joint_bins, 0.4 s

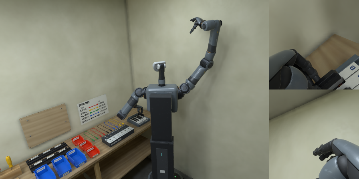R joints 155 76 -29 54 -104 102 -149, 188 -266 1941, 73 54 -42, 57 -14 81, 96, tips 17 -13 122, 29 106 123, 6 107 125, -18 107 121. L joints -22 40 2 122 60 -57 -30, 423 315 944, 5 -8 -100, -79 60 -9, 5, tips 16 -36 124, 25 -58 125, 6 -57 125, -13 -42 57. Torso joints 815. Base. Camera -1454 -131 1916, 92 24 -32, 23 -97 -8

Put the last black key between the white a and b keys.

127 128 128 128 128 128 128 255 128 128 128 128 128 128 128 128 128 128 128 128 126 126 128 125 131 134 119 0 128 128 128 128 128 128 128 128 128 128 128 128 128 128 128 128
